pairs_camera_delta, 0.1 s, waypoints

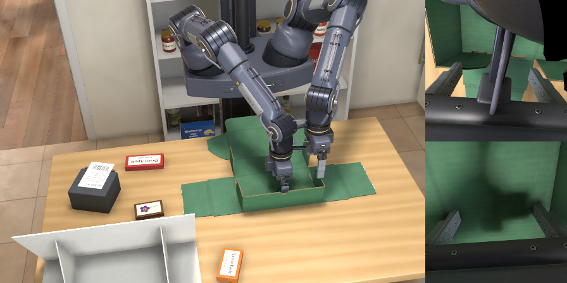R 207 135 1743, 5 78 62, 13 61 -78, 110. L 307 63 1697, 5 80 60, -13 -59 80, 99. Base. Camera 1218, -5 -78 -62

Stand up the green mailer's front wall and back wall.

R: position x=+1 y=+14 z=+11 rotation rx=-0.1 ry=+0.2 rz=+0.1 | L: position x=-1 y=-1 z=+15 rotation rx=+1.5 ry=-0.1 rz=+0.2 | base forward=+0 left=+0 turn_left=+0.0
